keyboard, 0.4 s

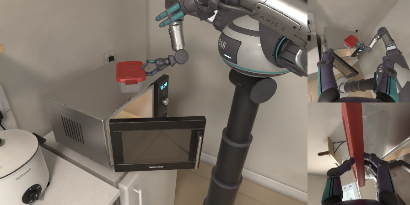R -40 425 938, -94 31 -11, 31 95 3, 11, tips 0 -11 94, 8 11 96, -8 11 96. L 55 94 521, -31 37 88, 79 -42 45, 83, tips 0 50 96, 8 -49 97, -8 -49 97. Camera 1671, 0 54 84, 100 -1 0

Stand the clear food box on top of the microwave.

R> a57 f1 w17 e15 x11
